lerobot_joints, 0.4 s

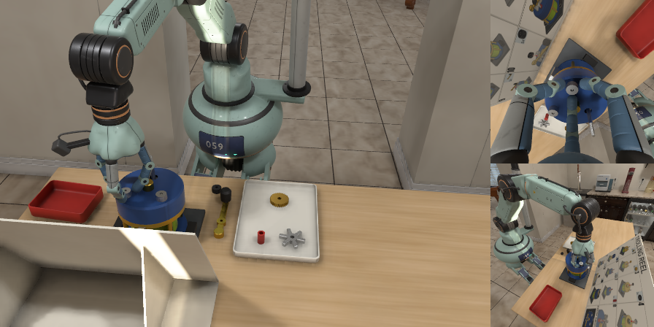R joints 2 34 59 0 77 168, 598 -25 147, 0 -1 -100, -99 -17 0, 26, tips 0 -21 146, 19 11 147, -17 10 146. Torso joints 158. Base. Camera 1197 334 661, -80 -18 -57, -22 98 0
{"j1.pos": 2.2, "j2.pos": 33.7, "j3.pos": 58.6, "j4.pos": -0.1, "j5.pos": 76.5, "j6.pos": 168.1, "grip.pos": 18, "thumb_x.pos": 0.0, "thumb_y.pos": -20.9, "thumb_z.pos": 146.3, "index_x.pos": 18.7, "index_y.pos": 11.0, "index_z.pos": 147.0, "middle_x.pos": -17.5, "middle_y.pos": 9.9, "middle_z.pos": 146.4, "t1.pos": 157.9, "forward.pos": 0.0, "left.pos": 0.0, "turn_left.pos": 0.0}

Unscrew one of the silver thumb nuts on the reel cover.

{"j1.pos": 2.2, "j2.pos": 33.6, "j3.pos": 59.0, "j4.pos": -0.1, "j5.pos": 76.0, "j6.pos": 149.7, "grip.pos": 2, "thumb_x.pos": 0.0, "thumb_y.pos": -16.9, "thumb_z.pos": 146.3, "index_x.pos": 11.6, "index_y.pos": 7.2, "index_z.pos": 146.4, "middle_x.pos": -10.4, "middle_y.pos": 5.8, "middle_z.pos": 146.7, "t1.pos": 157.9, "forward.pos": 0.0, "left.pos": 0.0, "turn_left.pos": 0.0}
